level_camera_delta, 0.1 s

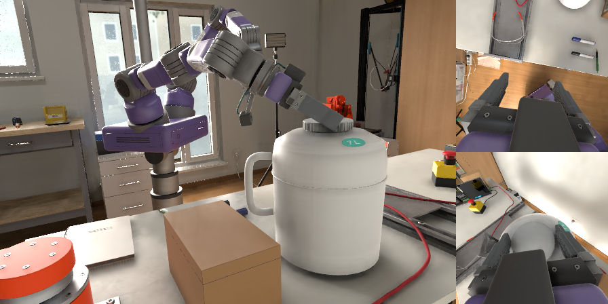R 183 71 557, 82 54 -15, -18 0 -98, 94. L 115 54 1037, 15 94 -31, -90 0 -44, 94. Camera 1134, -1 22 97, 100 5 0

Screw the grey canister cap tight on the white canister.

R500500500500500500481 L500500501
